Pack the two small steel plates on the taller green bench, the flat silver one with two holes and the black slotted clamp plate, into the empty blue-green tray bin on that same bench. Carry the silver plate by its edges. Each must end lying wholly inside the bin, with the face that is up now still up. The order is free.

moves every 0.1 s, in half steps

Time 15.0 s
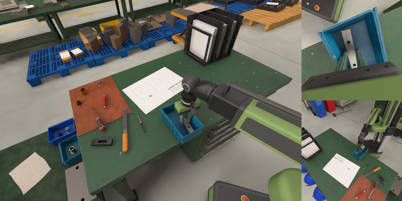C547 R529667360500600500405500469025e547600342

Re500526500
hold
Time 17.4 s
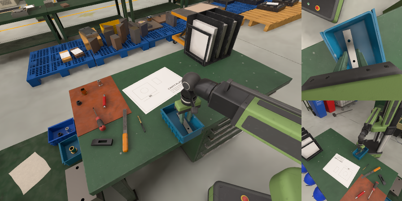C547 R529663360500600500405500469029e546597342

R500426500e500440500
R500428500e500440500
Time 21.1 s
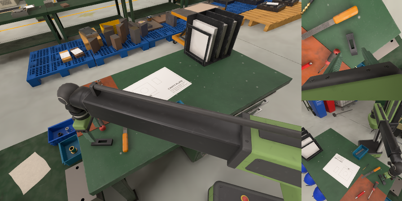C547 R420649339496600502495502400066e446582328

R500518500e502518500
R500536500e502536500
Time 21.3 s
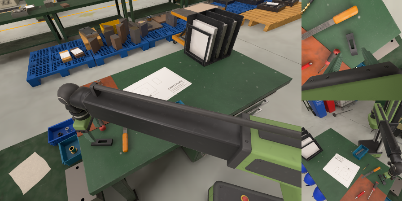C547 R420650339496600502495502400066e446583328

R500556500e500550500
R500566500e500558502
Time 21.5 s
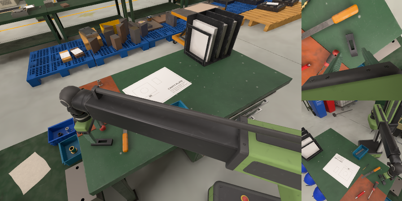C547 R420653339496600502495502400066e446586327

R500568500e500560502
R500562500e502560500
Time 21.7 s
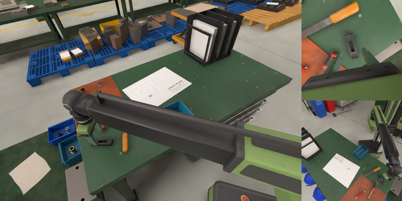C547 R420658338496600502495502400066e446591328

R500548502e502548500
hold
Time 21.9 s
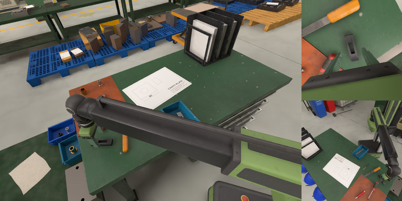C547 R420663339496600502495502400066e446596328

hold
hold
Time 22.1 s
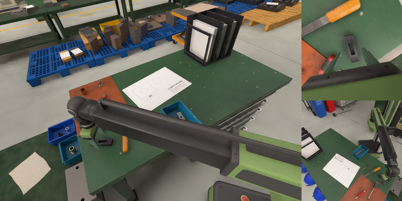C547 R420665339496600502495502400066e446598328

hold
R500504500
R500514500e502516500
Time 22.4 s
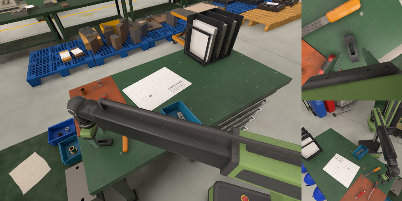C547 R420665339496600502495502400066e446598328

R500530500e502530500
R500540500e502540500
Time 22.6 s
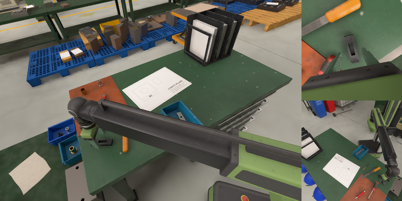C547 R420666339496600502495502400066e446599328

R500538500e502538500
hold
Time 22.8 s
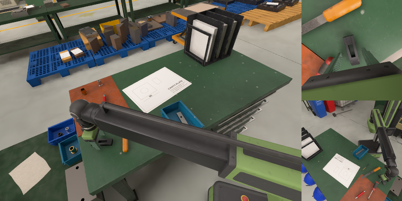C547 R420670339496600502495502400066e446603328

hold
hold
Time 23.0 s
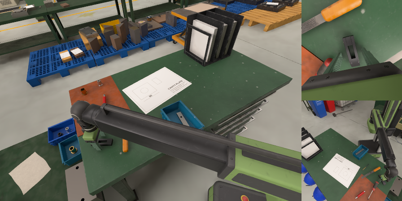C547 R420671339496600502495502400066e446604328

hold
R503500497500498500460
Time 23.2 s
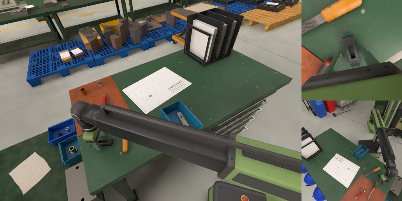C547 R420671339496600502495502400066e446604328

R505500495500498498460
R505500495500498498460
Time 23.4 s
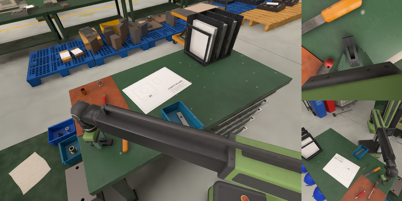C547 R421671338496600502496502400039e447604327

R502500498500498498460
R500500500500500500468
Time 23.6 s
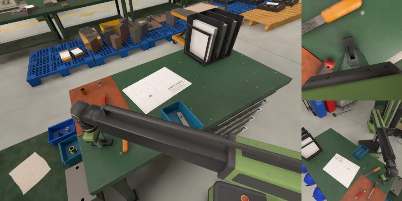C547 R421671338496600502496502400032e446604327

hold
R500500500500500500500
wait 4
R500496500
R500484500e502484500
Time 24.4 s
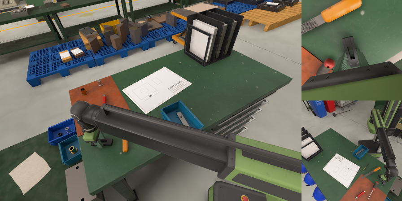C547 R421671338496600502496501400032e446604327

R500466500e502466500
R502446500e502452500
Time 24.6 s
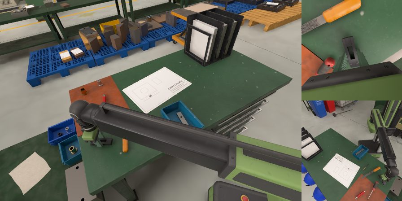C547 R421668338496600502496502400032e446602327

R502430500e502444500
R500424500e504440499
